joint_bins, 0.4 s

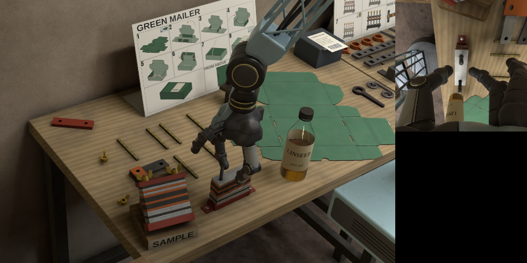R joints -34 19 6 133 -3 29 42, 414 293 98, -1 0 -100, 100 1 -1, 35, tips 0 -31 176, 30 105 171, 0 28 177, -30 107 170. Torso joints 511. Base. Camera -396 1070 1030, 62 -51 -60, -58 -81 8

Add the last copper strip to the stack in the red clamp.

117 105 116 115 135 163 188 60 128 128 128 128 137 121 128 129 129 128 135 123 128 128 128 128
